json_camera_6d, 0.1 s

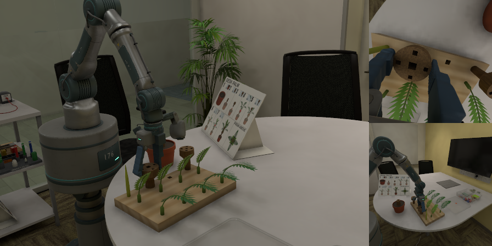R -98 158 1347, 5 95 31, 74 -25 62, 73. Base. Camera 652, -5 -95 -31
{"arm": {"position": [-0.098, 0.158, 1.347], "rotation": [-0.669, -0.198, 0.716, 0.741, -0.249, 0.624], "gripper": 0.073}, "base": [0.000, 0.000, 0.000]}

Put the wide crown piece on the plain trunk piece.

{"arm": {"position": [-0.098, 0.145, 1.342], "rotation": [-0.670, -0.194, 0.717, 0.740, -0.246, 0.626], "gripper": 0.063}, "base": [0.000, 0.000, 0.000]}
